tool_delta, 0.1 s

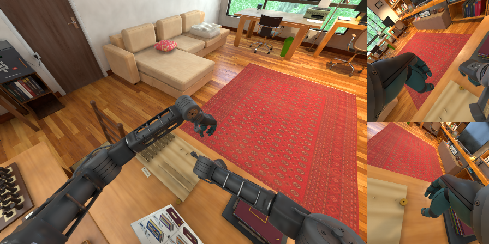R 163 724 293, -3 100 1, 89 2 45, 35, tips 15 22 124, 24 72 125, 7 72 125, -10 40 66. L 108 539 401, -3 100 -1, -90 -3 -43, 20, tips 15 -29 125, 24 -64 126, 6 -65 125, -10 -41 66. Base. Camera 820, 0 75 66, 100 0 0

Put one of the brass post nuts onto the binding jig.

R523498507498498494500t500500500r500500500 L500500500500500500500t500500500r500500500 B500500500
